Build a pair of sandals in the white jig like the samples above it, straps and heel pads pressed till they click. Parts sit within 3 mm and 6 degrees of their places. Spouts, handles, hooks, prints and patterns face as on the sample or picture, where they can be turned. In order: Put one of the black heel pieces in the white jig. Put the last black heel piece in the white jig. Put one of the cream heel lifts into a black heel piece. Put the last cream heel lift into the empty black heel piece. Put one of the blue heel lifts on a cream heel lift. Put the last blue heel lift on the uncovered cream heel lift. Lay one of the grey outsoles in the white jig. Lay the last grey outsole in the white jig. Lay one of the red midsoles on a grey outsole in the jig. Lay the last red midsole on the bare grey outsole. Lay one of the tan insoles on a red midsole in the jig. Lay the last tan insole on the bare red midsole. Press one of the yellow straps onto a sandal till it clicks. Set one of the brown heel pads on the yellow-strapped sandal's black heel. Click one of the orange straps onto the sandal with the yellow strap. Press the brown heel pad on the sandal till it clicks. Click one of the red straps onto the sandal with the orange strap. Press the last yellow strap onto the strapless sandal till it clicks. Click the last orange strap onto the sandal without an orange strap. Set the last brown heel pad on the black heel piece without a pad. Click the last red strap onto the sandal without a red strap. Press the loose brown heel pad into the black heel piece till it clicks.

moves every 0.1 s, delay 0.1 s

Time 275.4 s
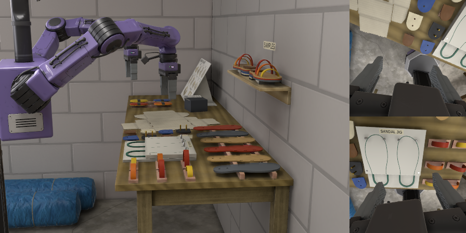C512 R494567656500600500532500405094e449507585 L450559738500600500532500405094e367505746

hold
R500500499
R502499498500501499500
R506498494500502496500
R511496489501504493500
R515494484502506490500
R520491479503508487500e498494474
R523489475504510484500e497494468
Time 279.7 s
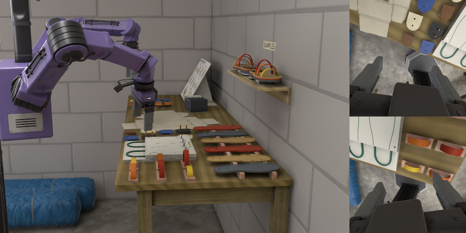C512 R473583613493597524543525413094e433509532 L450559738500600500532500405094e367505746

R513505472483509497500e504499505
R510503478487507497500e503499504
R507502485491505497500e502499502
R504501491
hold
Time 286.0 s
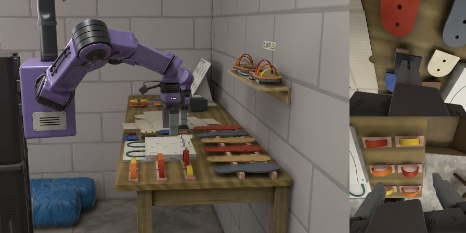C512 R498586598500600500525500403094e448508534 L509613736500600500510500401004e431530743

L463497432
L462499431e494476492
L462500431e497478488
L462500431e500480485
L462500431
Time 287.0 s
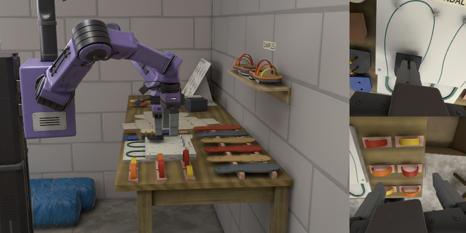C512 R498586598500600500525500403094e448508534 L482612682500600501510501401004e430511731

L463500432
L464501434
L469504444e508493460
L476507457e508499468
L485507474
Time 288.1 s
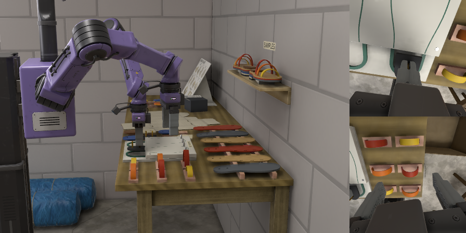C512 R498586598500600500525500403094e448508534 L466614652500600500509500400004e435506710

L500504501
L499507501
L500509501
L501509500
L502510500
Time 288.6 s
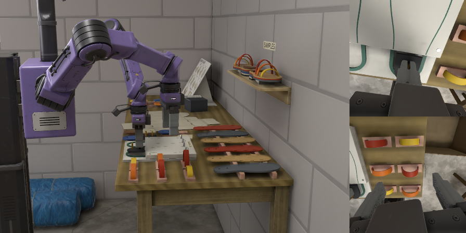C512 R498586598500600500525500403094e448508534 L466616652500600500509500400004e435507710

L502511500
hold
hold
hold
hold
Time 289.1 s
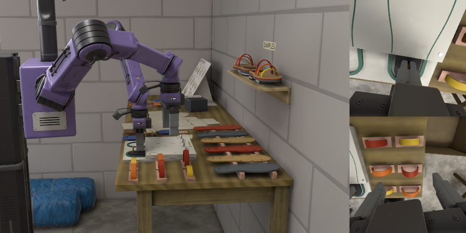C512 R498586598500600500525500403094e448508534 L467619652500600500509500400004e437509708

L499500501500500500512
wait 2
L500500500
L500499500
L500493500
L500486501
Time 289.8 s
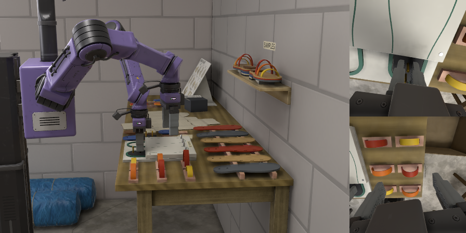C512 R498586598500600500525500403094e448508534 L467619652500600500509500400016e437509708

L501480505e492493511
L502478513500500500508e490492518
L504482531e487494530
L507488548e484496540
L509494562e482500548
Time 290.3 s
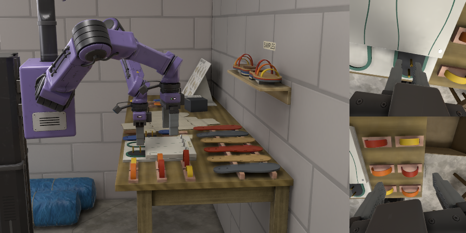C512 R498586598500600500525500403094e448508534 L467612656500600500509500400024e434506713

L509498568e479503550
L509500570e478506549
L510501570e476508547
L510501570e475510545
L510501571e474512543
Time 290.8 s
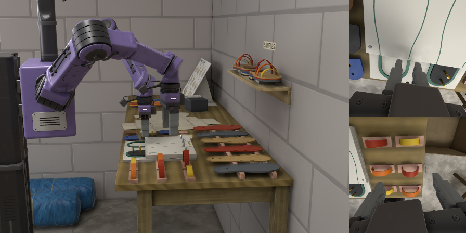C512 R498586598500600500525500403094e448508534 L470611681500600499509499400024e425507732

L509501571e473513540
L509502569e474514535
L507505558e480514527
L506508544e487513519
L504507527e494509511
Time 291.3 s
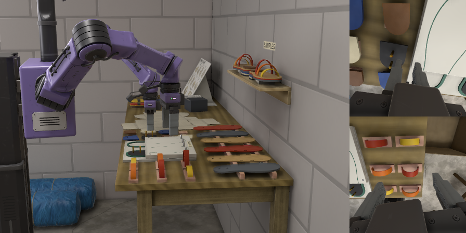C512 R498586599500600500525500403094e448508534 L474612708500600499509499400024e414512748

L502504514501500500500
hold
hold
hold
L501509500
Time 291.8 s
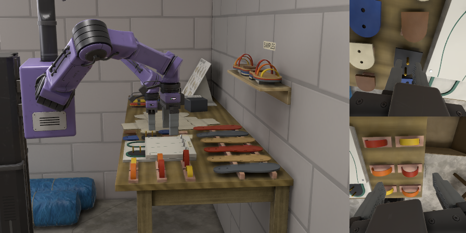C512 R498586598500600500525500403094e448508534 L474613714500600500509500400024e413514750

L501516500
L501519500
L501515500
L501510500
hold
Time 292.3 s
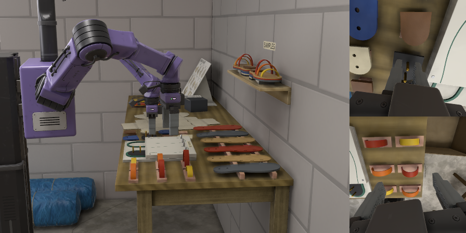C512 R498586598500600500525500403094e448508534 L475619714500600500509500400024e415516750

L500503500
L500501500500501500500
hold
L500500500500500500476
L500500500500500500500
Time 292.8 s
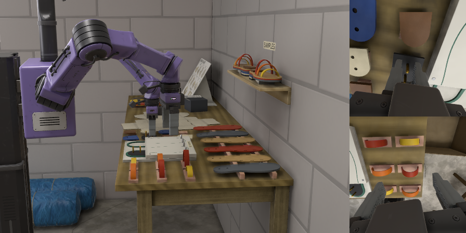C512 R498586598500600500525500403094e448508534 L475620714500600500509500400021e416516750

hold
hold
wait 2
L500491499
L499482497e492494501
L494475485e492488497
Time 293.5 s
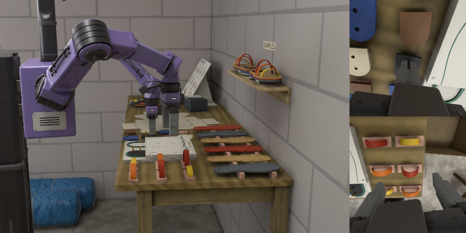C512 R498586598500600500525500403094e448508534 L475619714500600500509500400004e416516750

L487475471e495484491
L481483457e503482484
L478492449e510483478
L477499445e515485474
L477504446500499500500e518487471
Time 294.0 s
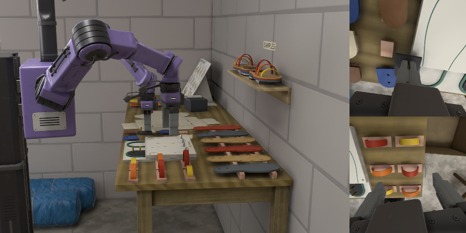C512 R498586598500600500525500403094e448508534 L470612701500600500509500400004e415510746

L480506454
L484507464
L489506477
hold
hold
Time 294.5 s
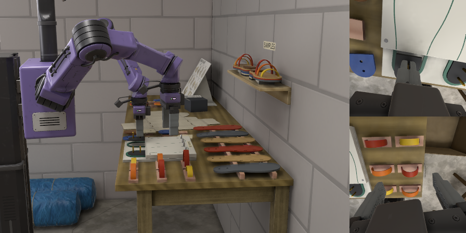C512 R498586598500600500525500403094e448508534 L463614686500600501509501400004e421506736

hold
hold
L500503500
L501507500
L502509501
L504510501
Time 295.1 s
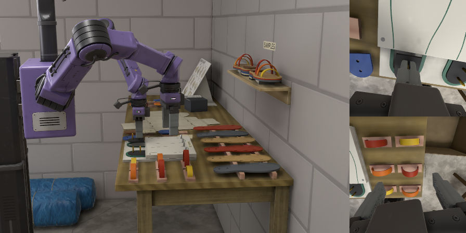C512 R498586598500600500525500403094e448508534 L463615685500600500509500400004e422506735

L503510501
L502511500
L500508500
hold
hold
